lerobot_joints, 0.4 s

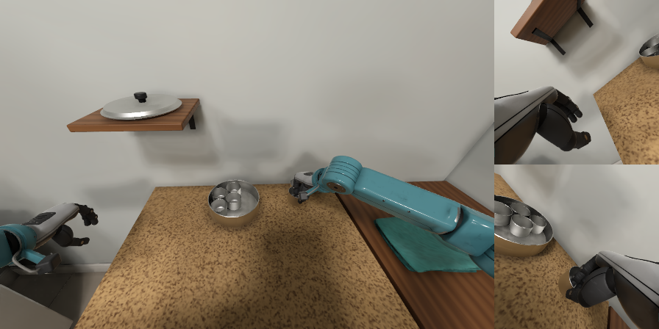R joints 72 46 -67 105 43 -69 49, 584 -204 887, 5 0 -100, 99 15 5, 1, tips 16 38 124, 21 54 125, 5 53 125. L joints 54 97 -62 137 23 -49 80, 459 388 932, 30 4 -95, -95 -12 -30, 31, tips 15 -24 124, 21 -70 126, 4 -70 125. Torso joints 253. Base. Head -3 35. Camera 178 -4 1324, 81 -4 -58, -5 -100 0
{"right_j1.pos": 71.6, "right_j2.pos": 46.5, "right_j3.pos": -66.7, "right_j4.pos": 105.1, "right_j5.pos": 42.6, "right_j6.pos": -69.2, "right_j7.pos": 48.6, "right_grip.pos": 1, "right_thumb_x.pos": 15.8, "right_thumb_y.pos": 38.0, "right_thumb_z.pos": 124.2, "right_index_x.pos": 21.3, "right_index_y.pos": 53.8, "right_index_z.pos": 125.5, "right_middle_x.pos": 4.6, "right_middle_y.pos": 53.3, "right_middle_z.pos": 125.3, "left_j1.pos": 53.7, "left_j2.pos": 96.5, "left_j3.pos": -62.1, "left_j4.pos": 136.7, "left_j5.pos": 23.5, "left_j6.pos": -48.7, "left_j7.pos": 79.6, "left_grip.pos": 32, "left_thumb_x.pos": 15.0, "left_thumb_y.pos": -23.9, "left_thumb_z.pos": 124.4, "left_index_x.pos": 20.7, "left_index_y.pos": -69.8, "left_index_z.pos": 125.8, "left_middle_x.pos": 4.4, "left_middle_y.pos": -69.6, "left_middle_z.pos": 125.4, "t1.pos": 253.3, "forward.pos": 0.0, "left.pos": 0.0, "turn_left.pos": 0.0, "pan.pos": -2.8, "tilt.pos": 35.4}

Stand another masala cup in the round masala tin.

{"right_j1.pos": 74.1, "right_j2.pos": 35.4, "right_j3.pos": -67.8, "right_j4.pos": 96.2, "right_j5.pos": 41.8, "right_j6.pos": -69.1, "right_j7.pos": 45.0, "right_grip.pos": 1, "right_thumb_x.pos": 16.4, "right_thumb_y.pos": 45.4, "right_thumb_z.pos": 122.0, "right_index_x.pos": 20.8, "right_index_y.pos": 47.6, "right_index_z.pos": 123.0, "right_middle_x.pos": 4.7, "right_middle_y.pos": 50.2, "right_middle_z.pos": 124.1, "left_j1.pos": 53.7, "left_j2.pos": 96.6, "left_j3.pos": -62.1, "left_j4.pos": 136.7, "left_j5.pos": 23.5, "left_j6.pos": -48.6, "left_j7.pos": 79.7, "left_grip.pos": 32, "left_thumb_x.pos": 14.9, "left_thumb_y.pos": -23.9, "left_thumb_z.pos": 124.3, "left_index_x.pos": 20.7, "left_index_y.pos": -69.0, "left_index_z.pos": 125.8, "left_middle_x.pos": 4.4, "left_middle_y.pos": -68.8, "left_middle_z.pos": 125.3, "t1.pos": 253.4, "forward.pos": 0.0, "left.pos": 0.0, "turn_left.pos": 0.0, "pan.pos": -2.8, "tilt.pos": 35.3}
